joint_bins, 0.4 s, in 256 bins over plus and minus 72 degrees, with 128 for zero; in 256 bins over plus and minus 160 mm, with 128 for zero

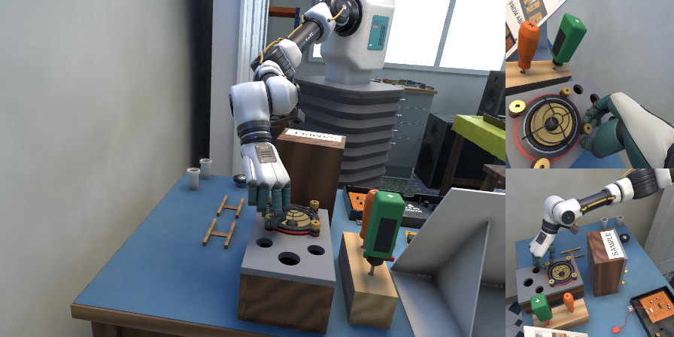R joints 20 57 55 65 -54 -22, 428 -691 137, 0 0 -100, 98 -20 0, 19, tips 15 30 125, 24 64 125, 6 64 126, -10 40 66, -21 39 60. Torso joints 440. Base. Camera 879 -1057 456, -76 54 -36, 55 83 7

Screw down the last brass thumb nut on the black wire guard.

117 128 142 106 133 172 0 128 135 126 127 125 127 128 125 127 128 128 128 128 128 127 128 128 128 128
